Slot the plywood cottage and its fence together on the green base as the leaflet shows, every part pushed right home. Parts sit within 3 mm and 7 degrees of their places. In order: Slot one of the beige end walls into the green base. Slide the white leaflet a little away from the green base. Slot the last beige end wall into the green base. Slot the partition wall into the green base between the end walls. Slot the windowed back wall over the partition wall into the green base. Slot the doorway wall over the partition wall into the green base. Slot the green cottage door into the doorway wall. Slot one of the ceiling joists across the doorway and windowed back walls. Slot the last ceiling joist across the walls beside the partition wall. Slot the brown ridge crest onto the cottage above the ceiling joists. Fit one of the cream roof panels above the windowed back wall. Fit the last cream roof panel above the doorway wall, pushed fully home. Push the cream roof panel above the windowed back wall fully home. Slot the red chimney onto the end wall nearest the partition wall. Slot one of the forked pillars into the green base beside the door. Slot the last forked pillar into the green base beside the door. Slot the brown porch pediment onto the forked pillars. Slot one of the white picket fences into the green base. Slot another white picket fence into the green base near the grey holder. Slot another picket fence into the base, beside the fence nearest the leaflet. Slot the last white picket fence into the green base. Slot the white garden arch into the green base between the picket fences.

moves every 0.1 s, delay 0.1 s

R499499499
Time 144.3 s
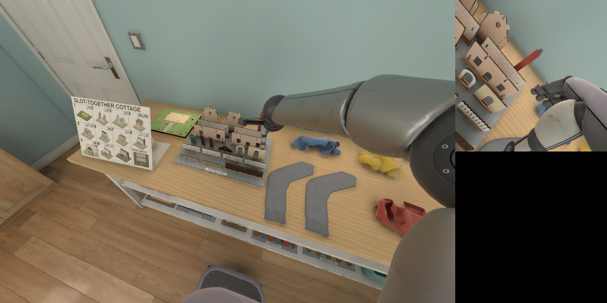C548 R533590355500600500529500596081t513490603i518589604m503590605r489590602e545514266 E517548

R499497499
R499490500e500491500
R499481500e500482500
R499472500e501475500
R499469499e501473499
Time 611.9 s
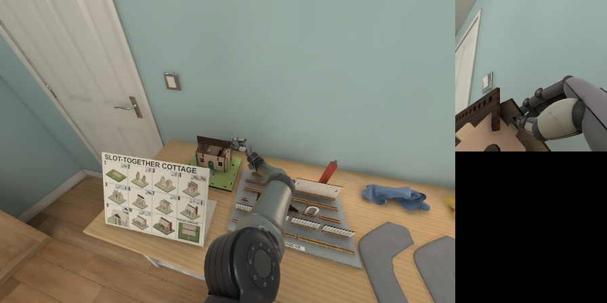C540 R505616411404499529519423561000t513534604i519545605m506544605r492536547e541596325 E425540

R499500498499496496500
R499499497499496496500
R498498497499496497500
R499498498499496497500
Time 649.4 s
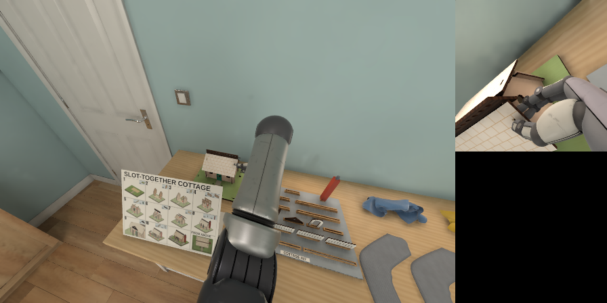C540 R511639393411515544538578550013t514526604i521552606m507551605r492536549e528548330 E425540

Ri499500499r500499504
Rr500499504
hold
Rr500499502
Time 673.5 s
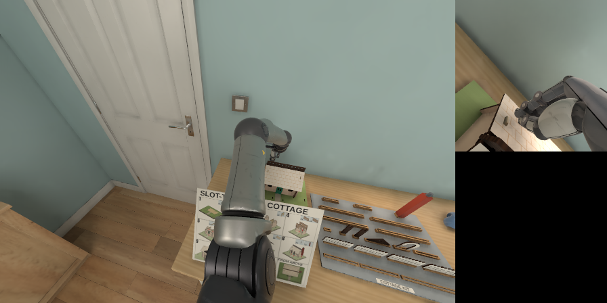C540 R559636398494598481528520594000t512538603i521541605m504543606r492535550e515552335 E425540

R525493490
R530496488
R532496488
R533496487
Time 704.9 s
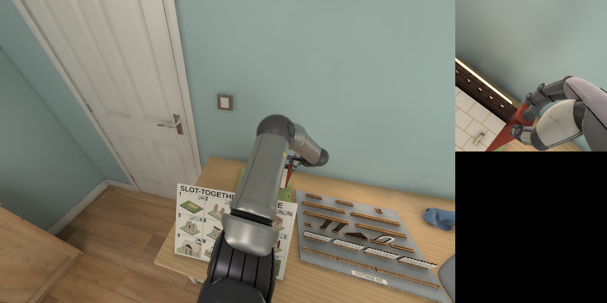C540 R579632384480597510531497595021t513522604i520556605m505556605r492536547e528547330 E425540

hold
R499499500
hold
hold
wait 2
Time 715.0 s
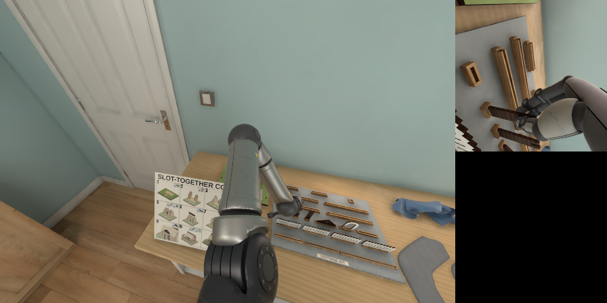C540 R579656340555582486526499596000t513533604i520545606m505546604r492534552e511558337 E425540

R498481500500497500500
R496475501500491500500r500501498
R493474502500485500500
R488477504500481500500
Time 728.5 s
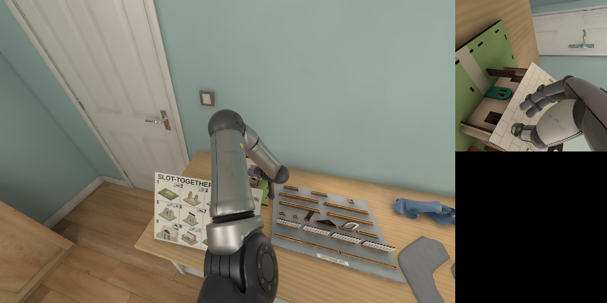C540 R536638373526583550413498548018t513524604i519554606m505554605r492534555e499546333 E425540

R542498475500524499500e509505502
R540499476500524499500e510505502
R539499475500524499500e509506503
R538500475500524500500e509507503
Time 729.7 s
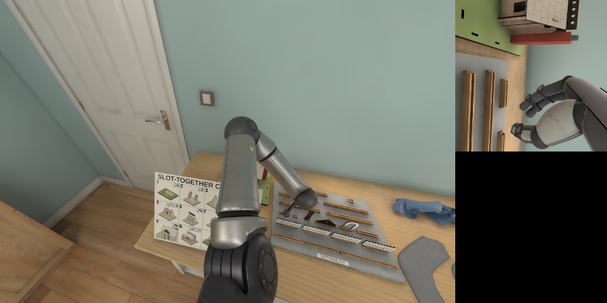C540 R577639348555583512479499598018t513524604i519554606m505554605r492534555e508552336 E425540

R527507478499523499500
R523510480500523499500
R520512483500522499500
R514514487500519500500
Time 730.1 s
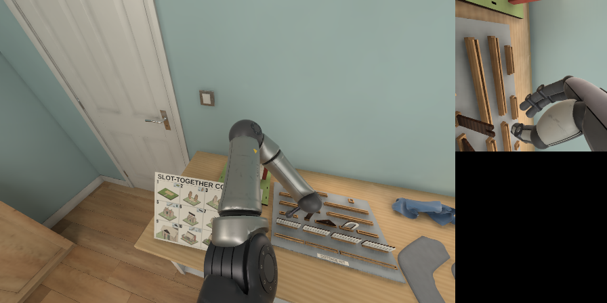C540 R587641340556583496507500600018t513524604i519554606m505554605r492534555e512555336 E425540

R508514492500514500500
R503510496500508500500
hold
hold
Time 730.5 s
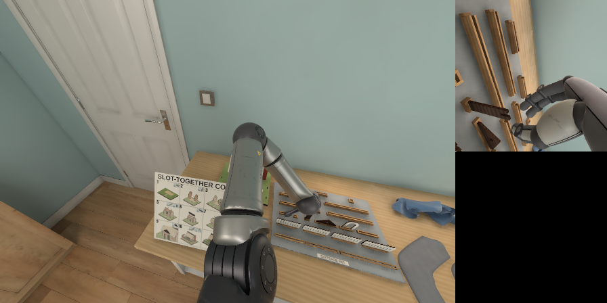C540 R591646336554583486526500597018t513524604i519554606m505554605r492534555e514557336 E425540

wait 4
R499498500
hold
hold
hold
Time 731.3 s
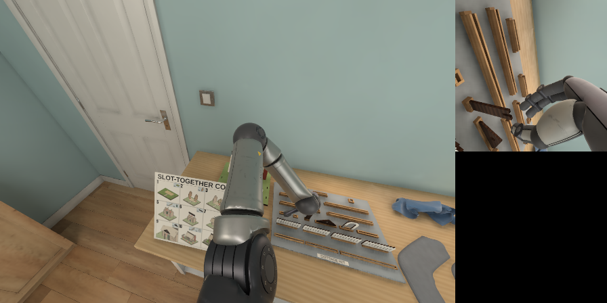C540 R591646336554583485526500596018t513524604i519554606m505554605r492534555e514557336 E425540

R498506499
R497513499
R497518499
R498519500t500504500i500495500m500495500
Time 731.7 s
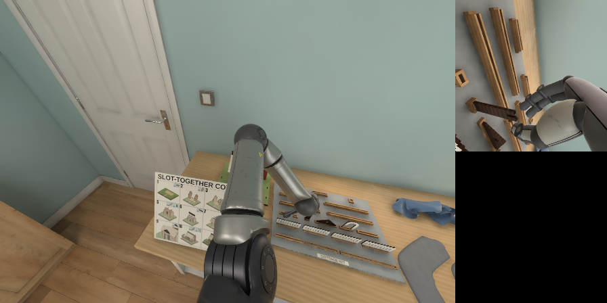C540 R591649336554583485526500596018t513524604i519554606m505554605r492534555e515558337 E425540

R499517499i500494500
R499513500t500504500i500494500m500494500
Rt500504500i500493499m500494499
Rt500504500i500494500m500494500
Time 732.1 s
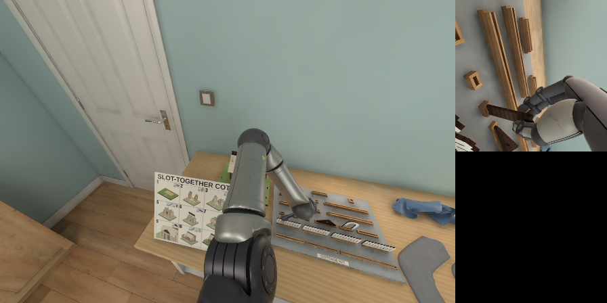C540 R591655336554583485526500596008t513528604i520549606m505549606r492534555e517561337 E425540

R499500499t500504500i500494500m500495500
Rt500504500m500496500
Rt500503499i500497499m500499499
Rt501509497i499496498m500497498r500500499
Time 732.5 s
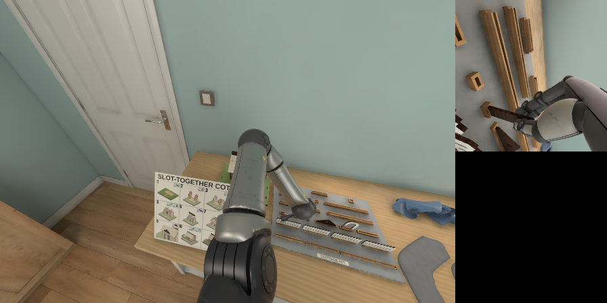C540 R591655336554583485526500596002t513530605i520544606m505544606r492534555e518562337 E425540

Rt502514495i498494497m499495497r500500497
Rt502514495m499494497
Rt501514495i498492497m499493497
Rr500500498
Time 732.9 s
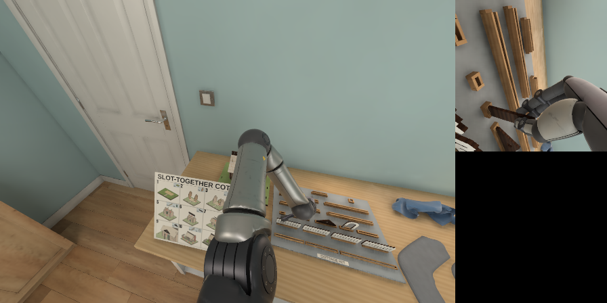C540 R591655336554583485526500596000t513532604i519544606m505544605r492534553e518562337 E425540

R499495499r500500498e495500501
R499489499r500500498
R498481500
R496474501500498499500r500500498
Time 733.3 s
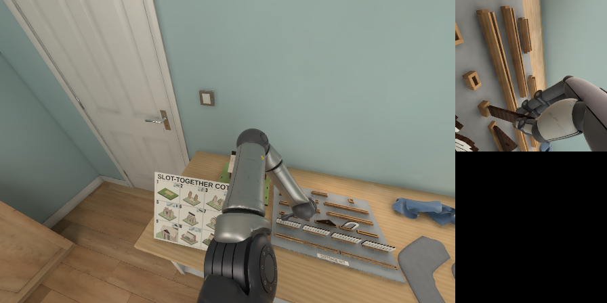C540 R591653336554583485526500596000t513531604i520543606m505543605r492534551e517562337 E425540

R492469503500493499500
R485469507500486500500
R478473511500480500500r500501498
R472478514500477500500e485486497
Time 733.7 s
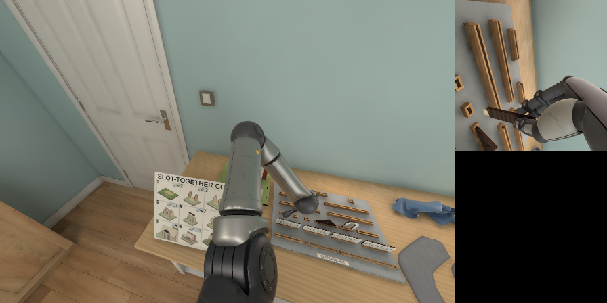C540 R588643338556583491516500599000t513532604i520543606m505543605r492534549e512555336 E425540

R469484516500476500500e485489498
R467489518500476500500e487491498
R467493519500476500500r500501500e489492498
R466495519500476500500
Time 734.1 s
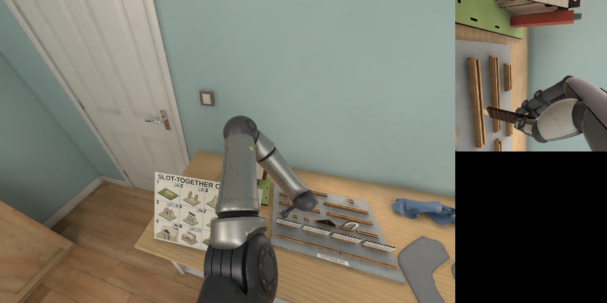C540 R578638344556582507488500599000t513532604i520543606m505543605r492535547e508551335 E425540

R465497519500476500500
R464498520500475500500
R464500520500475501500e491496499
R464501520500476500500
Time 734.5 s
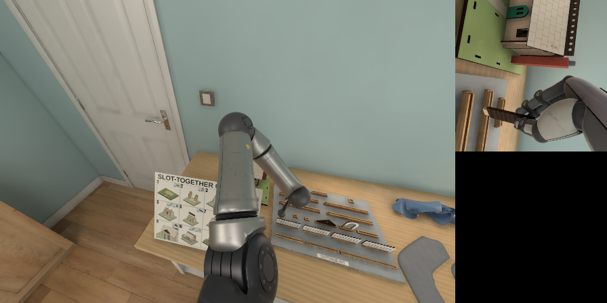C540 R566638352552582522460500592000t513532604i520543606m505543605r492535547e504548334 E425540

R464503520500476500500
R463503521500476500500
R463504521500475501500
R464505521500476501500e495501500
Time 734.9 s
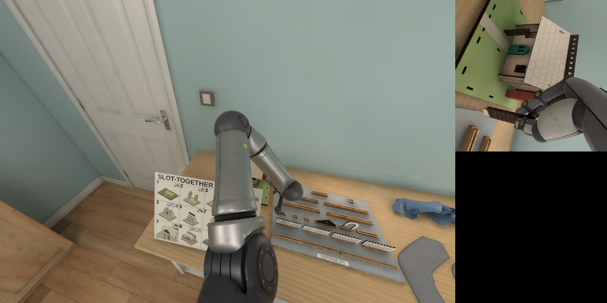C540 R553639360544582536436501576000t513532604i520543606m505543605r492535547e502547334 E425540

R463507522500476500500e495503501
R464508522500476500500e497503501
R464509522500476500500e498505502
R465510521500476500500
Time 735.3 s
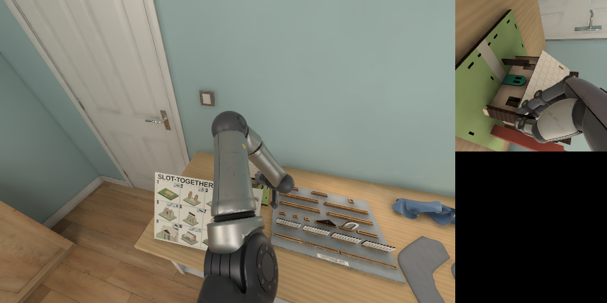C540 R540641368531583547416501555000t513532604i520543606m505543605r492535547e500547334 E425540

R467512519500478500500
R470514517500481500500
R476515513500487500500
R483516509500493500500
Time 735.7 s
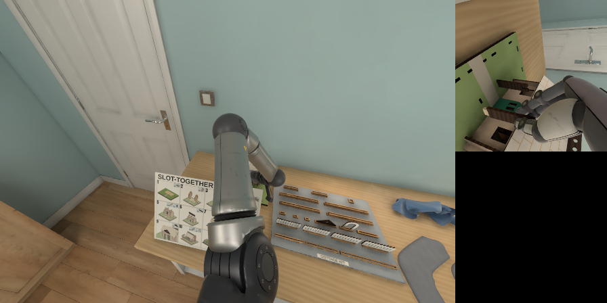C540 R529646375519583553405501532000t513532604i520543606m505543605r492535547e501549334 E425540

R490513505
hold
hold
hold
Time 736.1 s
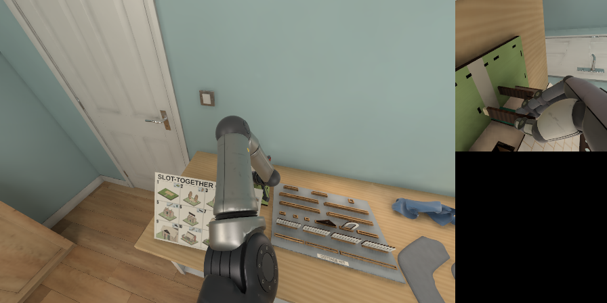C540 R526650377517583554404501528000t513532604i520543606m505543605r492535547e503551335 E425540

hold
R500501502501499502500
R500503505501498503500
R500505505501497502500
R500505503501498501500
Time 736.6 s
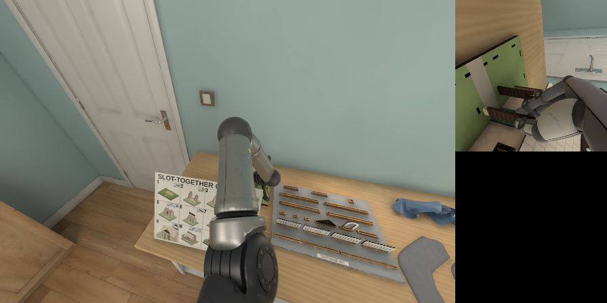C540 R526651378514583554404499527000t513532604i520543606m505543605r492535547e504552336 E425540

R500504501
hold
hold
hold
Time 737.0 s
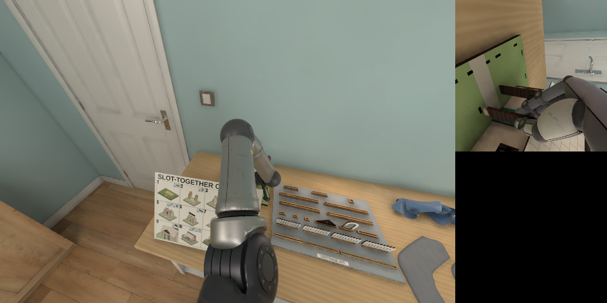C540 R526653379513582555403498526000t513532604i520543606m505543605r492535547e505554336 E425540

hold
R499500499
R500501498e498504501
R500502498
R500502498
R499501499
R499501500
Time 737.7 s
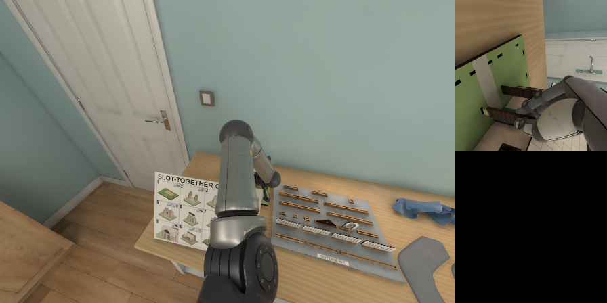C540 R526653378513582555403498526000t513532604i520543606m505543605r492535547e505555336 E425540

R499501501
hold
hold
R499500500
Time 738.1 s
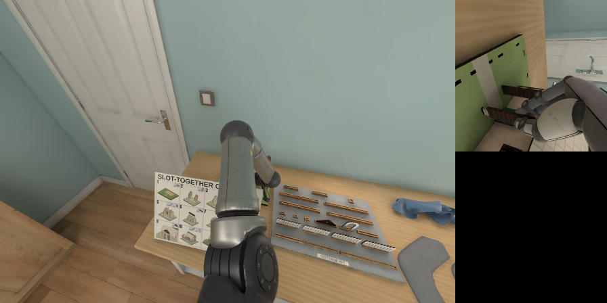C540 R526654379513582555403498526000t513532604i520543606m505543605r492535547e505555337 E425540

R499500500
R499500501
R499500501
R499501501
R499501500
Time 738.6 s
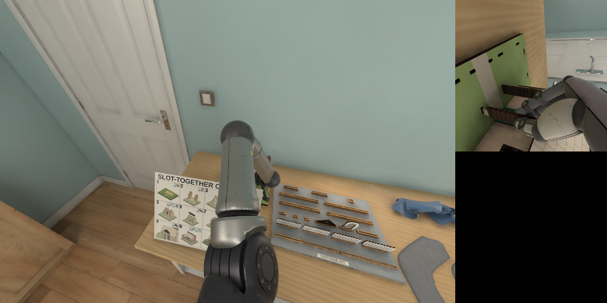C540 R526654379513582555403498526000t512532604i520543606m505543605r492535547e506555337 E425540

R499501499
R500502498
R500503498
R500504498
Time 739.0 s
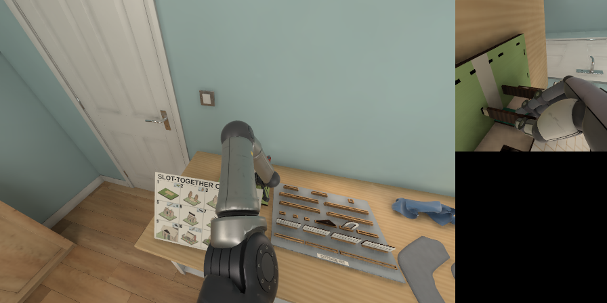C540 R525654379513582555403498526000t512532604i520543606m505543605r492535547e506555337 E425540

R500505498
R500499500
R500498500
hold
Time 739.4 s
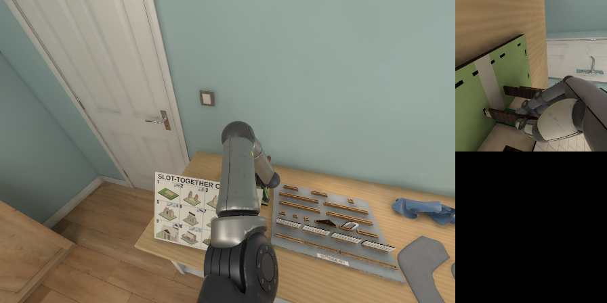C540 R526655379513582555403498526000t512532604i520543606m505543605r492535547e506556337 E425540

hold
hold
hold
R499500499t503514495i498492497m500493496r500501499
hold
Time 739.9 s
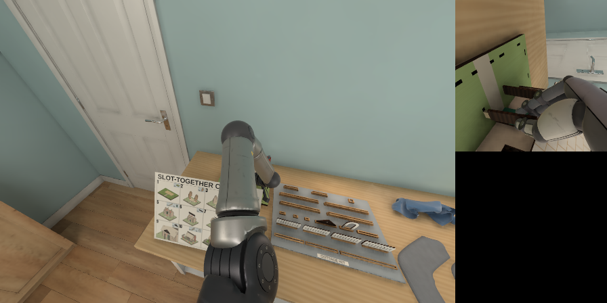C540 R526655379513582555403498526000t512532604i520543606m505544605r492536547e506555337 E425540

hold
hold
R500500499
hold
R499497499
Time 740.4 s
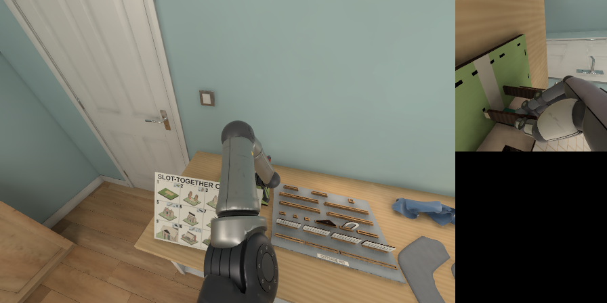C540 R526655379513582555403498526000t512531604i520543606m505543605r492536546e506555337 E425540

R499495500
R499495500
hold
R499498499
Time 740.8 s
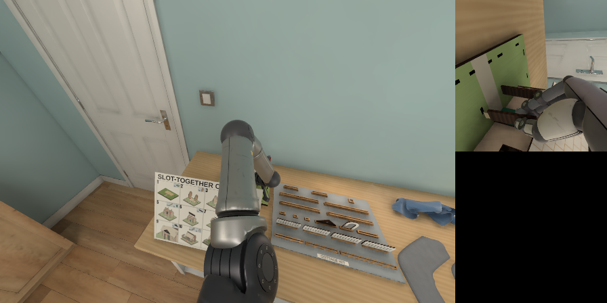C540 R526654379513582555403498526000t512531604i520543606m505543605r492536546e506555336 E425540

Rt504514494
hold
hold
R500499499499500501500
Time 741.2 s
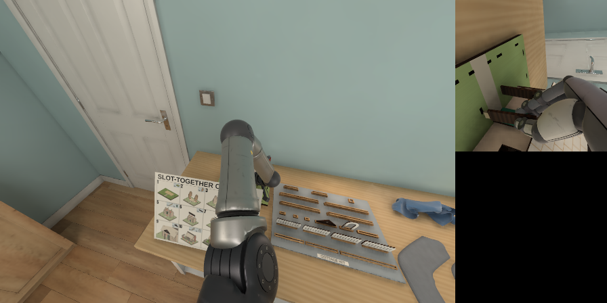C540 R525653379513582555403498526000t513531604i520543606m505543605r492536546e506554336 E425540

R500500499498500501500
R501500499498500502500
R501500498497500502500
R501500498497501503500
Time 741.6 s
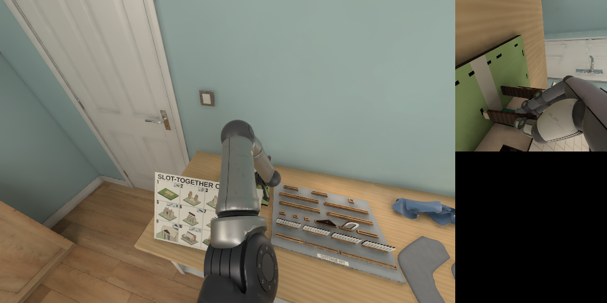C540 R526654379512584553403497526000t513531604i520543606m505543605r492536546e506555336 E425540

R500500498497501503500
R500501499
R499501501499500501500
hold
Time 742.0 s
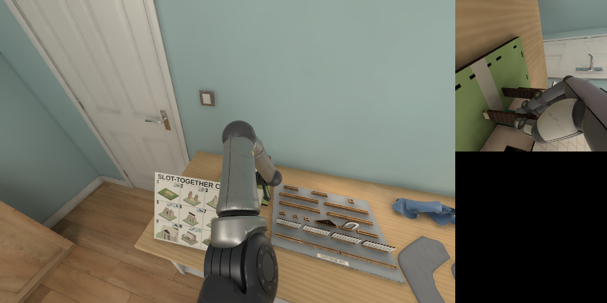C540 R526654378509586551404495527000t513531604i520543606m505543605r492536546e507555337 E425540

R498500501
hold
R499500500
R499500501
hold
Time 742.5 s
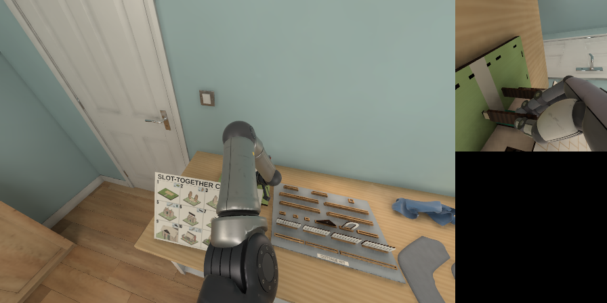C540 R526654379509586550404495527000t513531604i520543606m505543605r492536546e507556337 E425540

R499500501
R499500501
R499501500
hold
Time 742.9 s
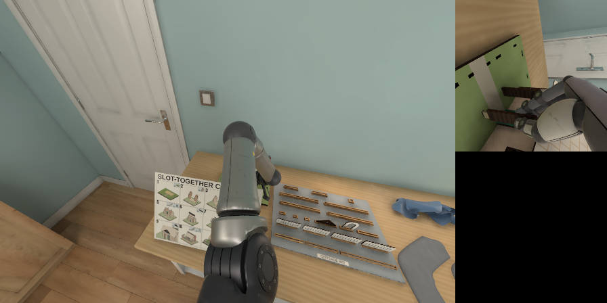C540 R525655380509586550404495527000t513531604i520543606m505543605r492536546e507556337 E425540

R500501499
R500502498
R500503498
R500504497t503514495i497491496
R500504498
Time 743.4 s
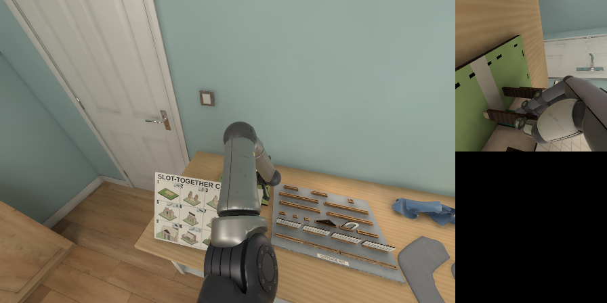C540 R526655380509586551404495527000t513532604i520543606m505543605r492536546e508556337 E425540

R500499500
R500499500
Rt505514496i499492497
hold
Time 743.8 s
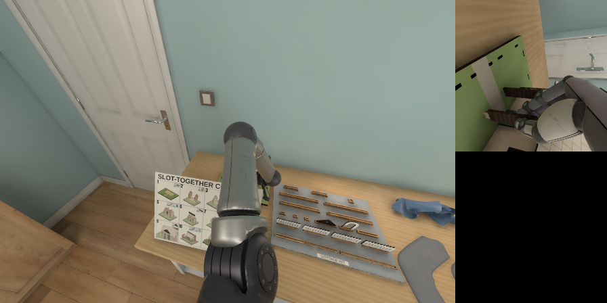C540 R526655379509586550404495527000t512531604i518543605m505543605r492536546e508556337 E425540

R499499499
hold
R499500499
hold
R500501499
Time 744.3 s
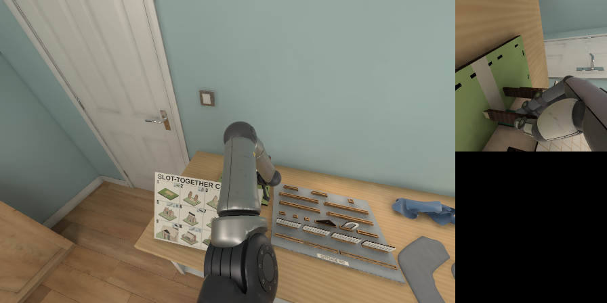C540 R526655379509586550404495527000t513531604i519543606m505543605r492536546e508556337 E425540

hold
R500501499
hold
hold
Rt504518492i498490495m499492495r500500501
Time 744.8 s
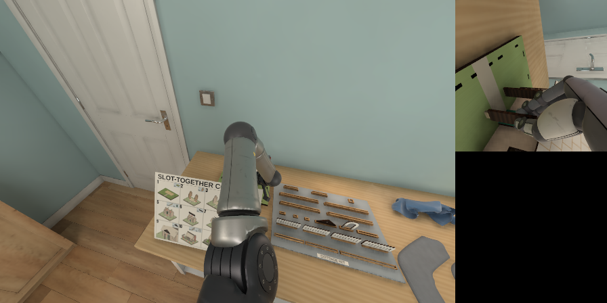C540 R526655379509586551404495527000t513531604i519543606m505543605r492536546e508556337 E425540

R499502499t505527487i497485493m499488493
R499504500t505528486m499487492
R499504500i496484493
R500505500m500486492
R500506500
